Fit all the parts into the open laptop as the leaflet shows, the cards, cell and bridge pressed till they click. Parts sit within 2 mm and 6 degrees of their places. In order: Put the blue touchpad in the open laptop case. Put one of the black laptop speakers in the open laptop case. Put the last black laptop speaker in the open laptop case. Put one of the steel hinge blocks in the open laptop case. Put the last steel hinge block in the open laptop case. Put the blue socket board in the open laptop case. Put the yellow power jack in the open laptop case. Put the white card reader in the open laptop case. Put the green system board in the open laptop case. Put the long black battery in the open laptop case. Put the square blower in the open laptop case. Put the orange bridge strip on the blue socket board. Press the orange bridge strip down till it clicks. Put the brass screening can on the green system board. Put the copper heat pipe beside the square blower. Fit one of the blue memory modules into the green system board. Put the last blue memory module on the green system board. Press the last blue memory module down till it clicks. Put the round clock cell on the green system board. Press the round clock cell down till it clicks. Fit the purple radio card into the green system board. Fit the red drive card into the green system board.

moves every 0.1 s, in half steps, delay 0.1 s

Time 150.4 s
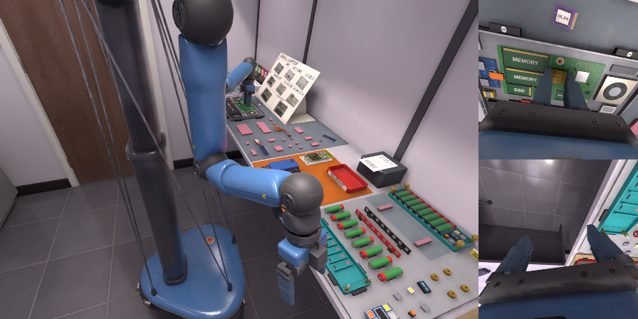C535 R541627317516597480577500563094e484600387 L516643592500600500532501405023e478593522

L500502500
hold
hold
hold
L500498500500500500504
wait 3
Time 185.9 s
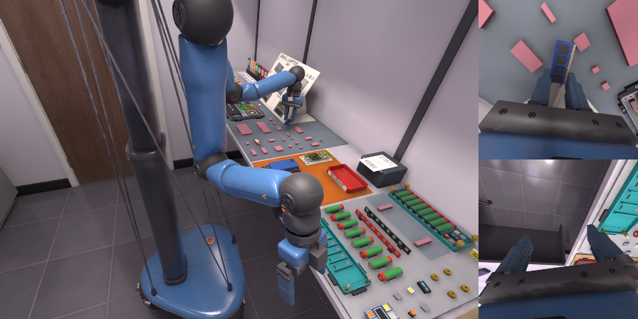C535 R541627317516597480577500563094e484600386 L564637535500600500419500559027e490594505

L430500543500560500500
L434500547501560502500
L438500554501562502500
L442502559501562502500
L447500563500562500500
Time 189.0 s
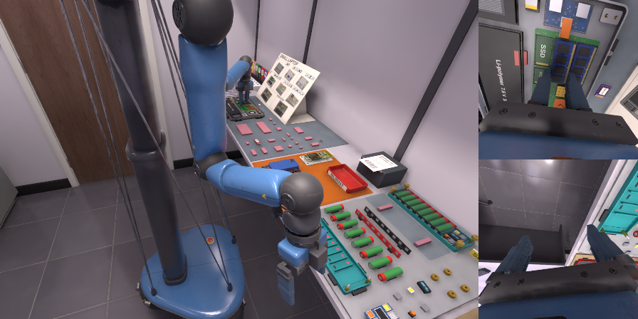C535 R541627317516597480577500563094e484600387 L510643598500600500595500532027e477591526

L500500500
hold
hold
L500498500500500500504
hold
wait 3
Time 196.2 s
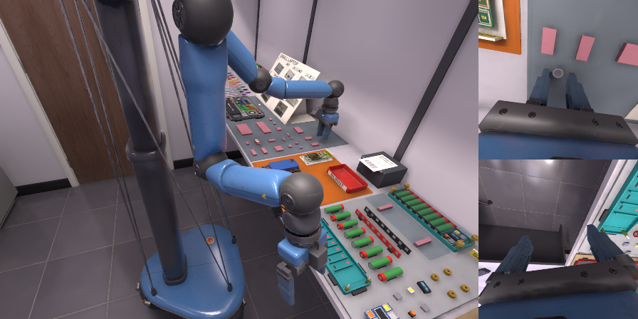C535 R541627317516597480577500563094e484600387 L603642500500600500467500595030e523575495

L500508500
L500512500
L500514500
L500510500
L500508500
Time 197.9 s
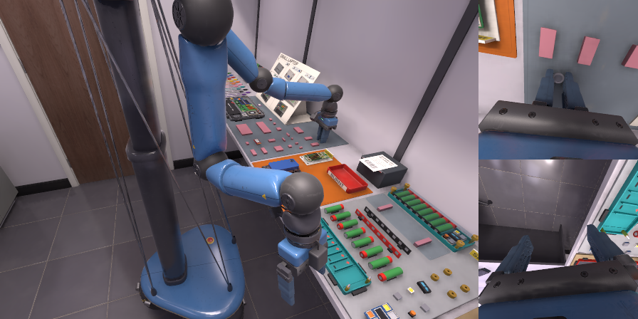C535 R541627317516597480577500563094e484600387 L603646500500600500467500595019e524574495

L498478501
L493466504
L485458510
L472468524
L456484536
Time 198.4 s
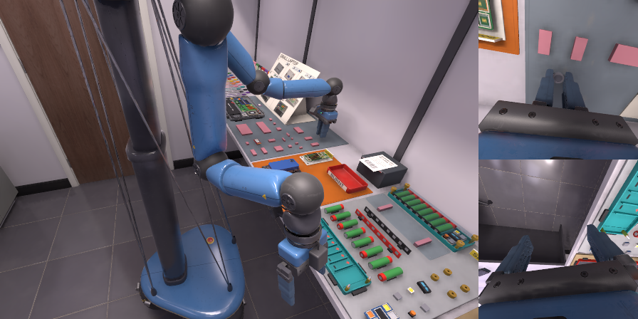C535 R541627317516597480577500563094e484600386 L599638502500600500467500595019e519579496

L441494551
L427498560
L421500565
L419500566
L419500566
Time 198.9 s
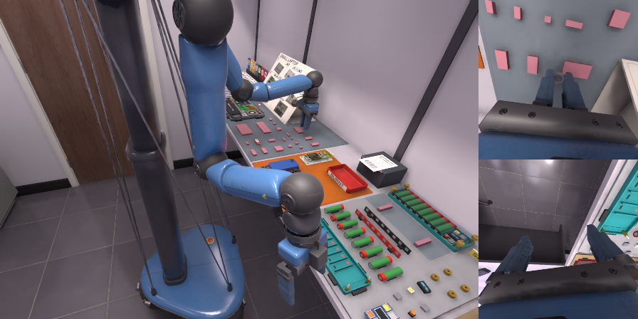C535 R541627317516597480577500563094e484600386 L582637517501600500467501595019e506588500

L419500566
L419502566
L422502567
L423500569
L424500570
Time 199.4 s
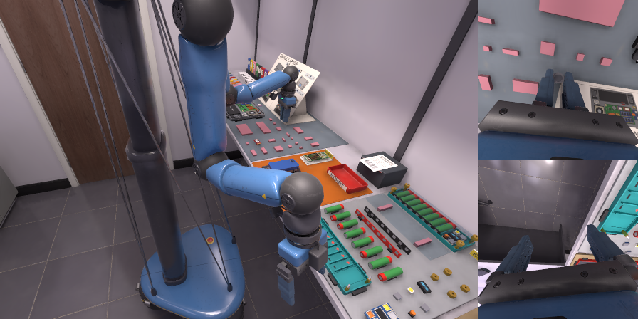C535 R541627317516597480577500563094e484600386 L557637537501600500468501595019e486595504

L425500572
L426500571
L427500573
L426500574
L426500574
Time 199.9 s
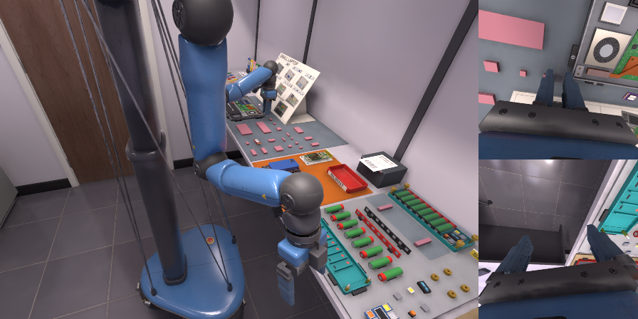C535 R541627317516597480577500563094e484600386 L536637557501600499468501595019e478597506

L426500574
L427500573
L427500573
L433500570
L440502562
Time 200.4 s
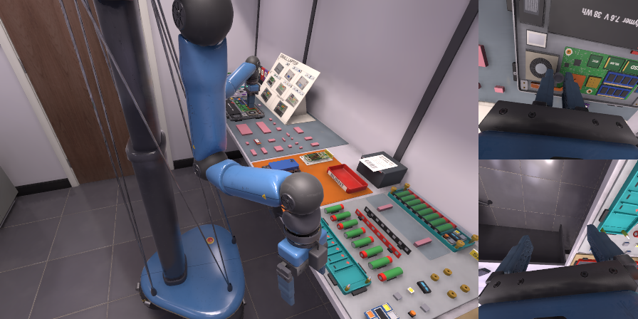C535 R541627317516597480577500563094e484600386 L518637575501600499467501595019e474597510

L452510547
L465518533
L481518521
L493512508
L498506501
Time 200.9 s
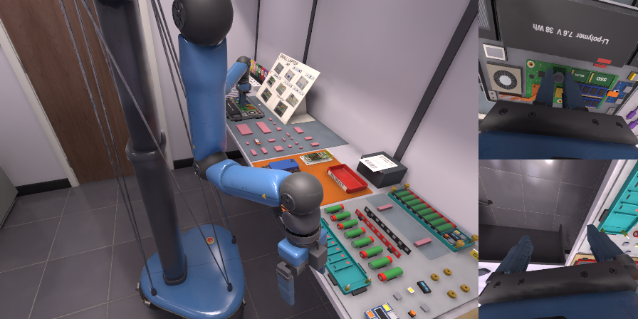C535 R541627317516597480577500563094e484600386 L508641586500600499468501595019e473596515

hold
hold
L500502500
L500504500
L500506500
L500508500
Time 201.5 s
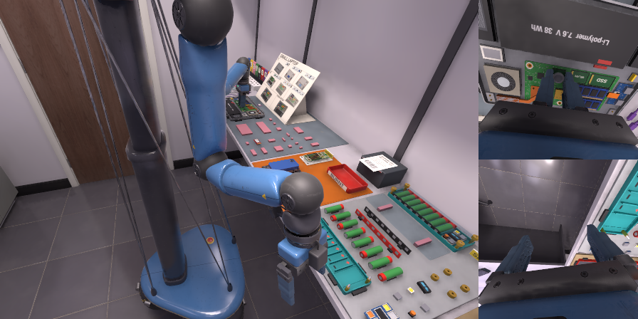C535 R541627317516597480577500563094e484600387 L508642586500600500467500595019e472596515

L500506500
L500504500
L500502500
hold
L500500500
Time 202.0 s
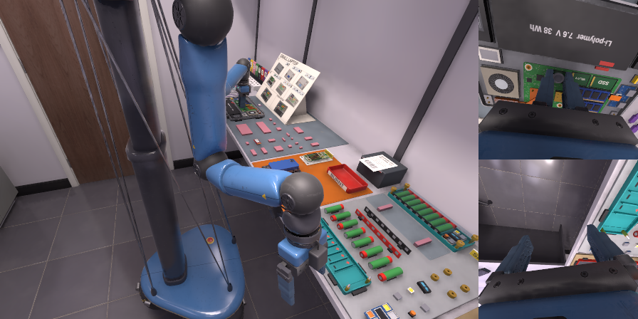C535 R541627317516597480577500563094e484600387 L508644586500600500467500595019e472596515

hold
hold
L500500500500500500504
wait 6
L500494500
L500490500
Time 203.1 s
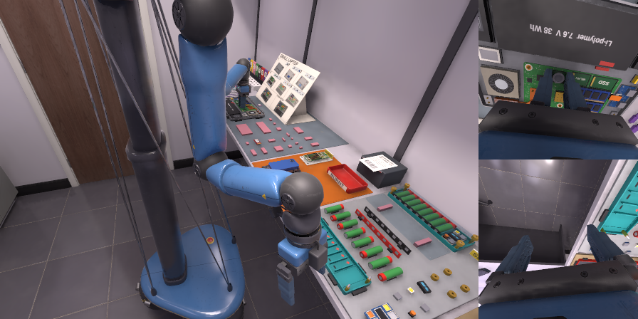C535 R541627317516597480577500563094e484600387 L508644585500600500467500595023e472596515

L498490501
L497492499
hold
hold
L500500500500500500477
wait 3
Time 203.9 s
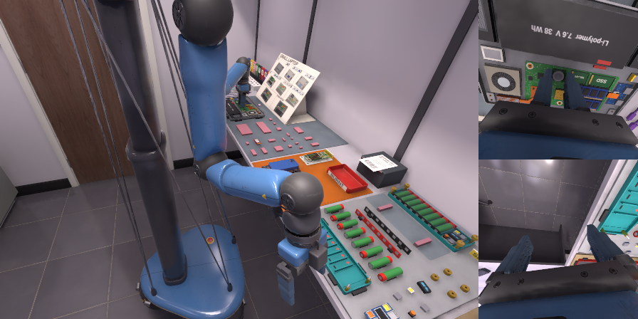C535 R541627317516597480577500563094e484600387 L507642585500600500467500595023e472596515

hold
hold
hold
hold
L500502500
L500508500
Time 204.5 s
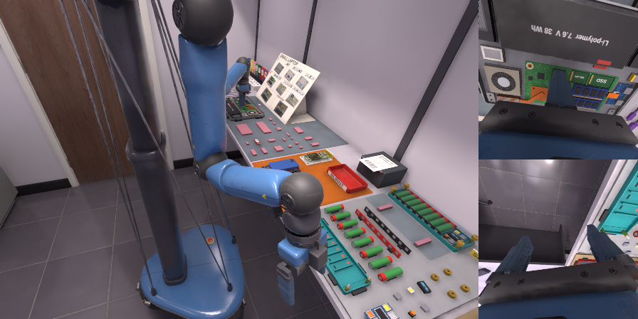C535 R541627317516597480577500563094e484600387 L507642586500600500467500595000e472596515

L500514500
L500516500
L500520500
L500526500
L500530500
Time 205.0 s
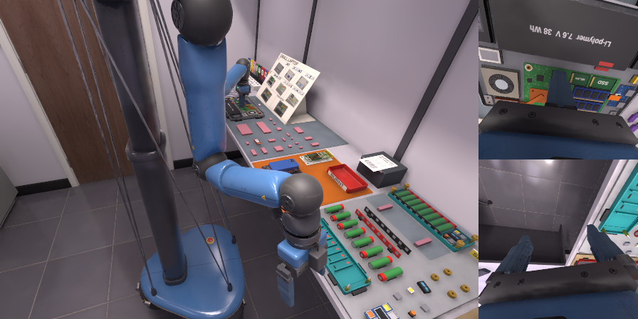C535 R540627317516597481577500563094e484599387 L507643586501600501467500595000e472596515

L500532500
hold
hold
L500524500
L500512500
L504492503498502501500
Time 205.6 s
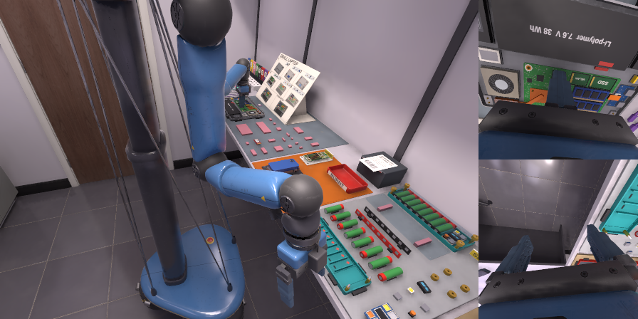C535 R540627317516597480577500563094e484600387 L507643586500600500467500595000e472596515

L510472506
L525464514500502500500
L539472518500504500523
L558484529500506500500
L572496540500508500500
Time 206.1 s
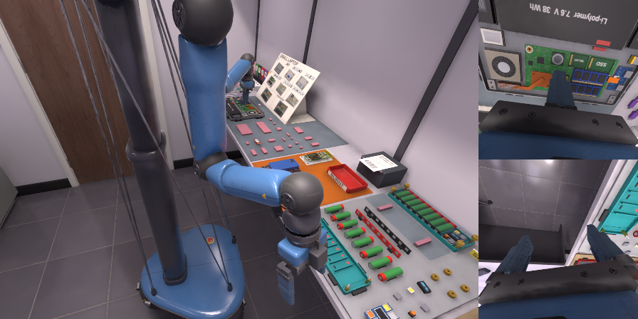C535 R541627317516597480577500563094e484600387 L514637589500600500470500595000e476594519

L578502543500508500500
L573504541500508500500
L557510532502506499500
L537516519502504499500
L519516511
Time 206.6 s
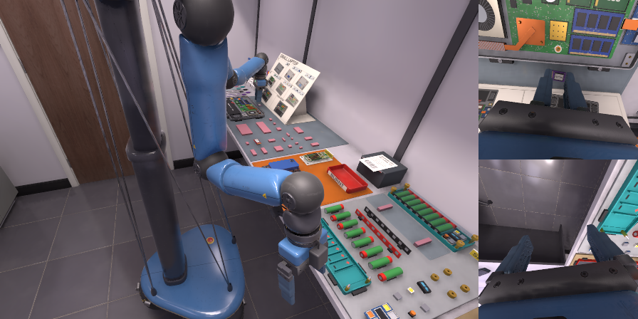C535 R541627318516597480577500563094e484600387 L533640600499600500477500597023e489584534

L506512504
L503506501
hold
hold
hold
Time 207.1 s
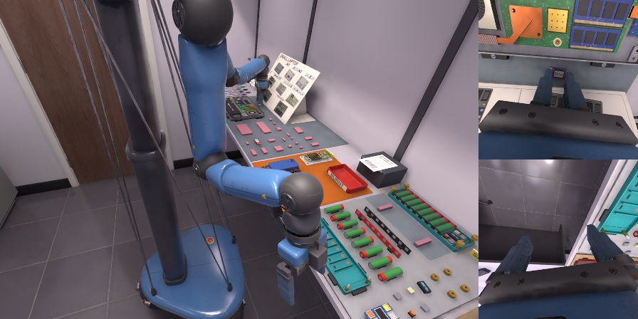C535 R541627317516597480577500563094e484600386 L535641601500600500477500597023e490584534

L498504501
L498508501
L500512500
L501514502
L501512502
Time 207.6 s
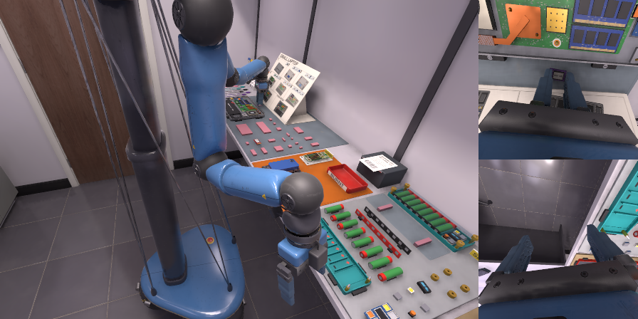C535 R541627317516597480577500563094e484600386 L535644601500600500477500597023e490584535

L500506500
L499506498
L500506500
hold
L500502500
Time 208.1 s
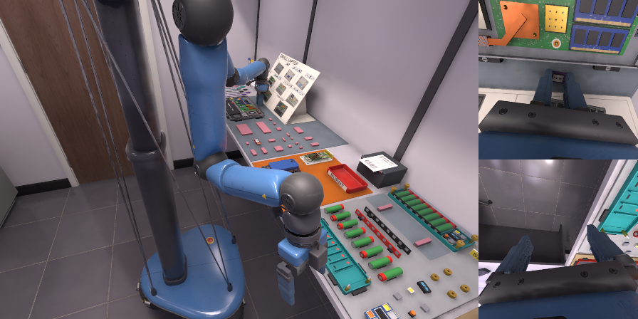C535 R541627317516597480577500563094e484600387 L535646601500600500477500597023e490583535

L500502500500500500493
hold
hold
hold
hold
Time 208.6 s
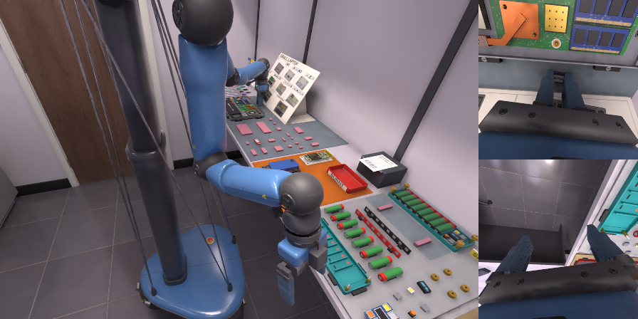C535 R541627317516597480577500563094e484600386 L535646601500600500477500597018e490583535

hold
L500490500
L497480499
L492468497
L485462497
L470468493500498500500
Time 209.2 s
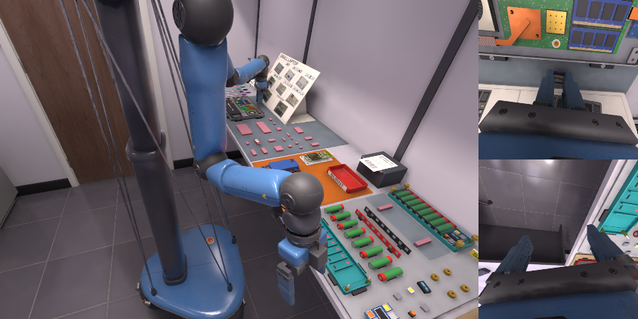C535 R541627317516597480577500563094e484600387 L533640601500600500477500597018e489584534

L451482492500494500500
L430494486500492500500
L418498484500492500500
L415500483500494500500
L422502484498494501500
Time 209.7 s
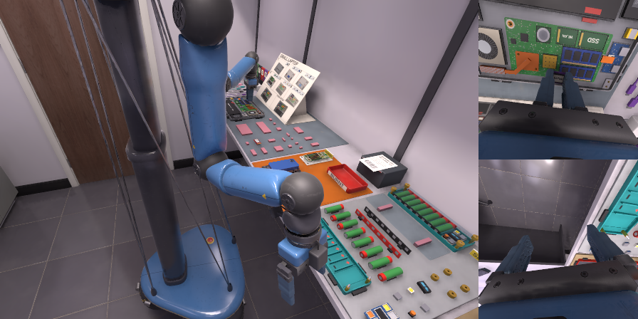C535 R541627317516597480577500563094e484600387 L516637597500600501472499596018e481590528

L439510486498494501500
L458518492500496500500
L476518497
L490512498
L497506499
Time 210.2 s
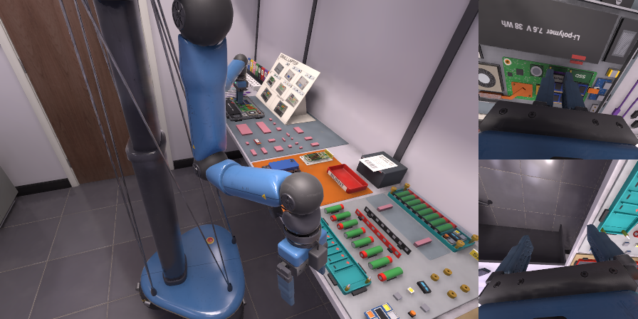C535 R541627317516597480577500563094e484600386 L504641595500600500468500595018e473594521

L500502500
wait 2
L500502500
L500504500
L500506500
L500508500
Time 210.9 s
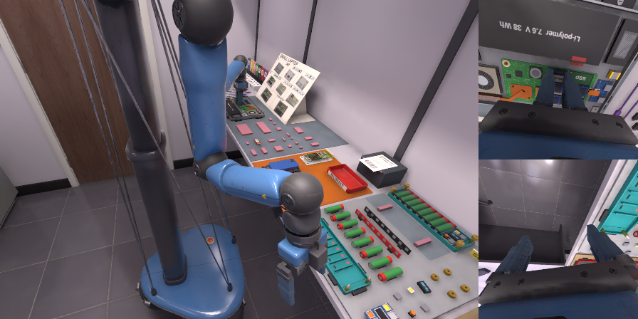C535 R541627317516597480577500563094e484600387 L504641595500600500468500595018e473594521

L500508500
hold
L500502500500498500500
L500502500
hold
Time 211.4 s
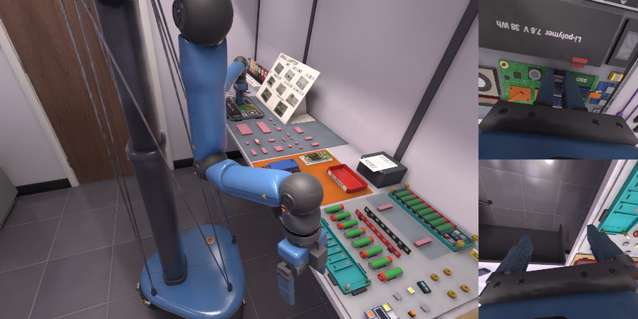C535 R541627317516597480577500563094e484600387 L504643595500600500468500595018e473594521

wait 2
L497500499500502500500
hold
L499502498
hold
L500504500
L500510500
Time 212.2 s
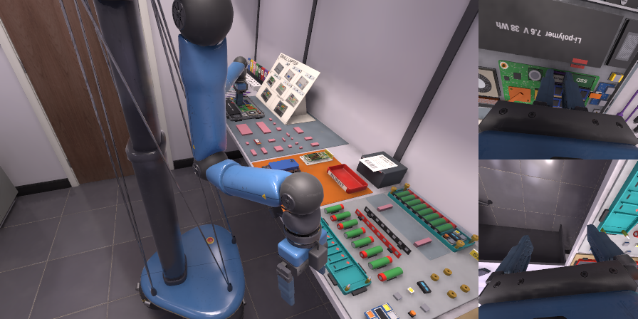C535 R541627317516597480577500563094e484600387 L503643594500600500468500595018e473594521

L500516500
L500522500
L500530500
L500534500
L500534500
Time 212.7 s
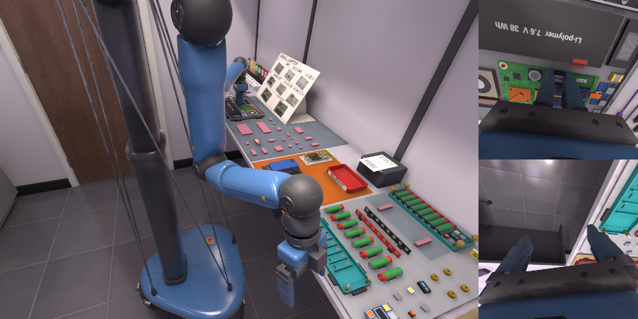C535 R540628316516597481577500563094e484599387 L504644595501600501468499595018e473594521

L499534498
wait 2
L499526498
L499518498
L499510498
L499502498498500501504
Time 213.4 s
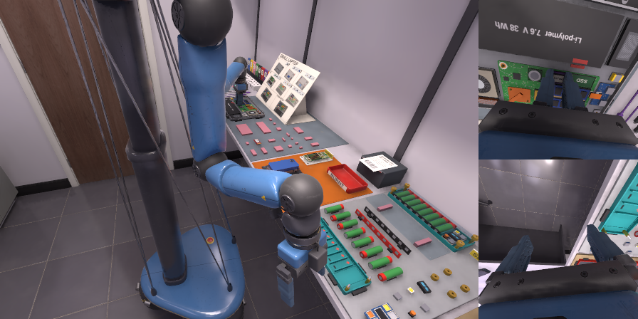C535 R541627317516597480577500563094e484600387 L504644595500600500468500595018e473594521

hold
hold
hold
hold
L500502500
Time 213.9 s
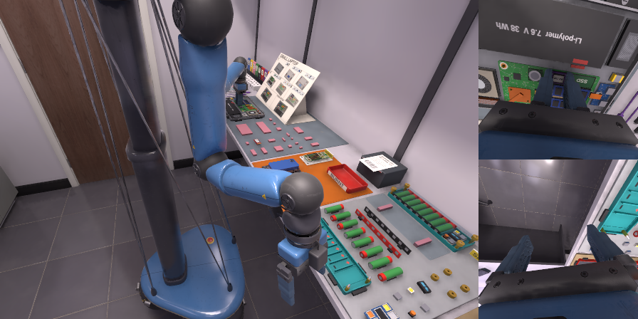C535 R541627317516597480577500563094e484600386 L503644594500600500468500595022e473594521

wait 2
L500492500
L499482498
L503472487
L507470474500500500510
L510478454
L514490435
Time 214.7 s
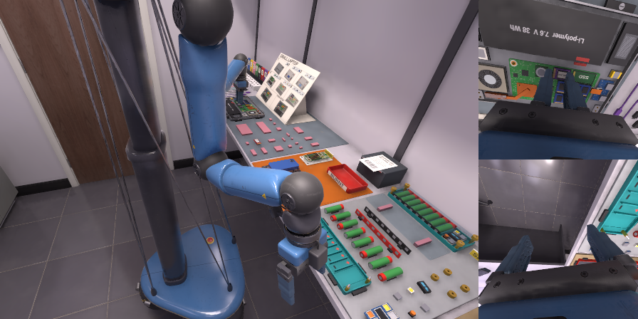C535 R541627317516597480577500563094e484600386 L504638590500600500468500595024e473595517

L515498416500498500500
L519500405
L521502401500498500500
L521502400500496500500
L521500400
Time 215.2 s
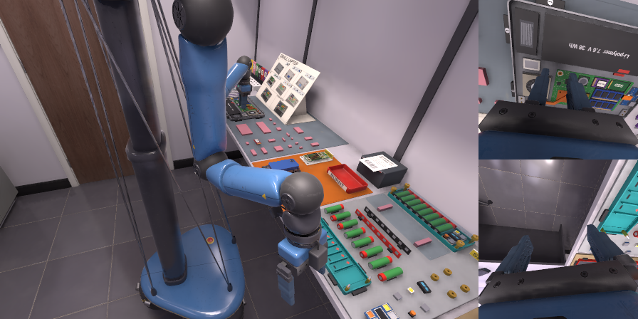C535 R541627317516597480577500563094e484600387 L509637568500600501467499594032e468599503

L521500400497498499500
L521500400497498499500
L521502400
L521502400499498498500
L522500399499496498500
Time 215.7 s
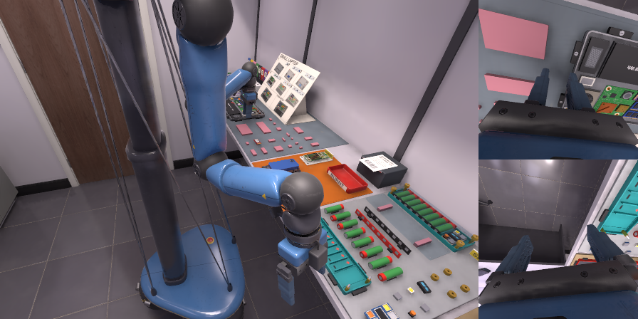C535 R541627317516597480577500563094e484600387 L515637540500600501465499594032e457599489

L523500400
L523502400498498501500
L522500399
L521500400497498499500
L520502407
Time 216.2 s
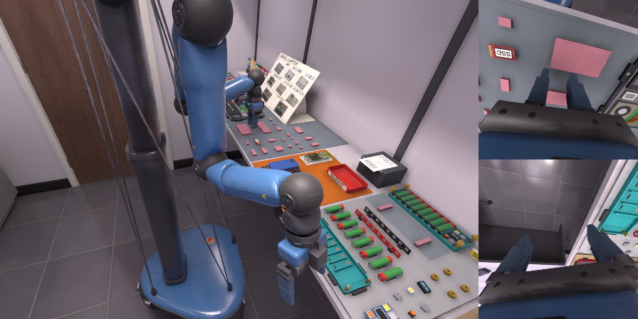C535 R541627317516597480577500563094e484600387 L520637512499600501463499593032e448598487

L520502416497498499500
L516502435
L512504453497498499500
L509508473
L503510489500500500500
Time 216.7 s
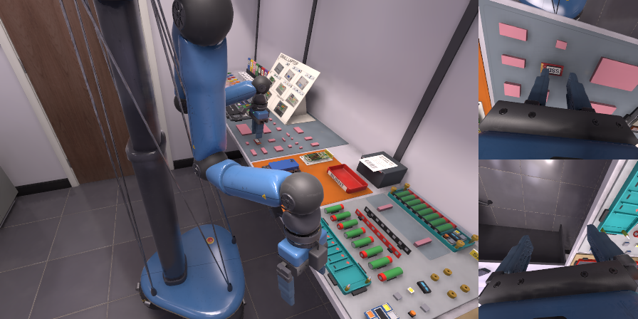C535 R541627317516597480577500563094e484600387 L525638491500600500461500592032e447599492

L501508497
hold
hold
hold
L500502500
L501506502
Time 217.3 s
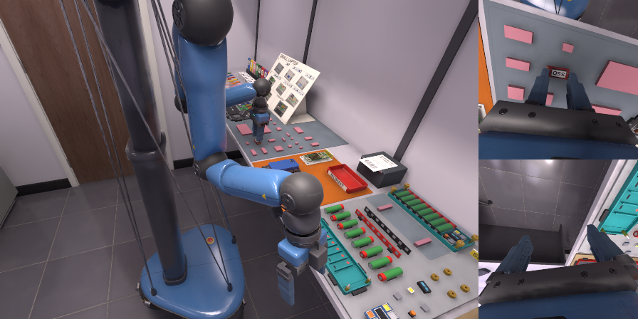C535 R541627317516597480577500563094e484600387 L525639491500600500461500592032e447599492

L499512503
L498516501
L500512500
L500506500
L500506500
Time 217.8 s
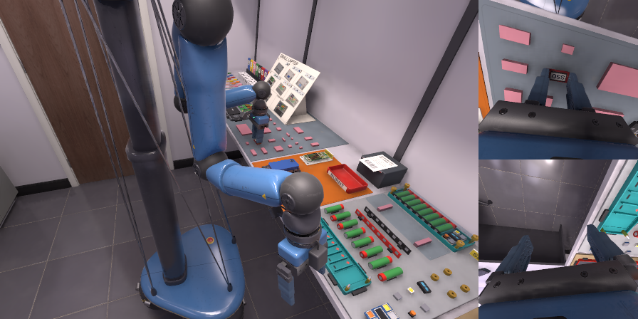C535 R541627317516597480577500563094e484600386 L525642491500600500461500592032e447598492

L500506500
hold
L500502500
L500502500500500500493
hold
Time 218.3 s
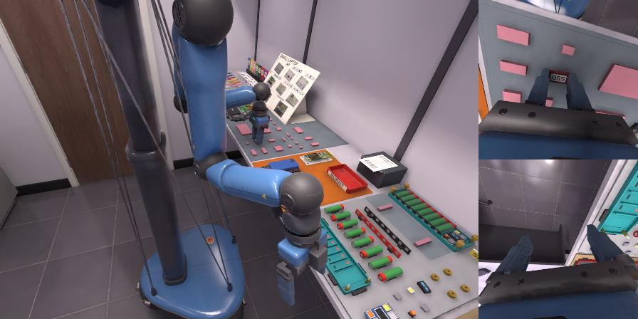C535 R541627317516597480577500563094e484600387 L525644491500600500461500592032e446598492

hold
hold
hold
hold
L501490502500500500497
L499480503
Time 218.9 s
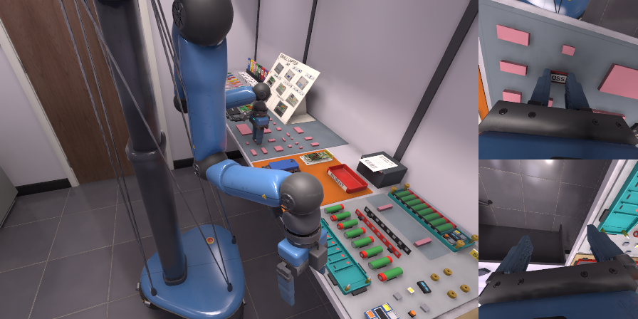C535 R541627317516597480577500563094e484600387 L525643491500600500461500592027e447598492

L496472513
L493470526
L490480546
L486492565
L481498582500502500500
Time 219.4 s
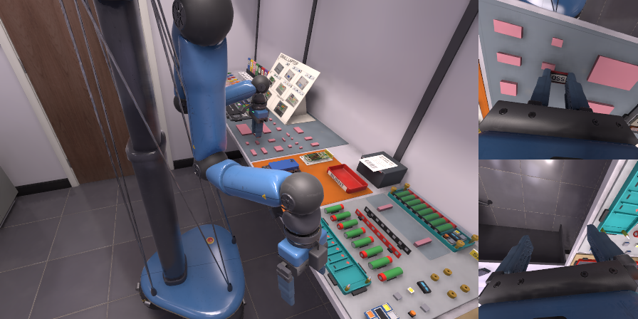C535 R541627317516597480577500563094e484600387 L524637497500600500461500592027e447598491

L480500593
L479500600
L479500600503502501500
L478500601503504501500
L478500601
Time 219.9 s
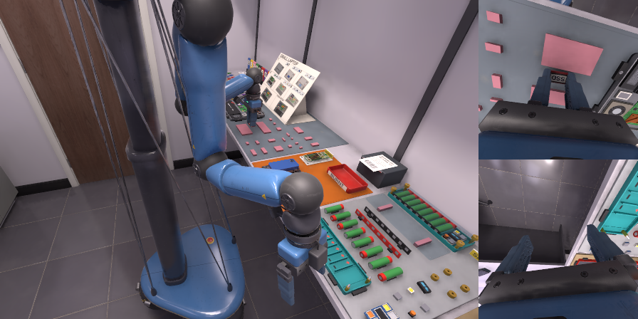C535 R541627317516597480577500563094e484600386 L518637522500600499462501593027e450599486

L478500601
L478500601501502502500
L479500603
L480500602502502499500
L479500600502502499500
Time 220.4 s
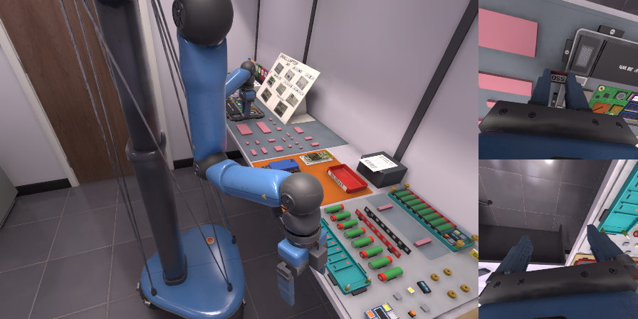C535 R541627317516597480577500563094e484600386 L512637550500600499464501593027e462600492

L478500601503502501500
L479500603
L480498602501502502500
L479498600
L479500599502502499500
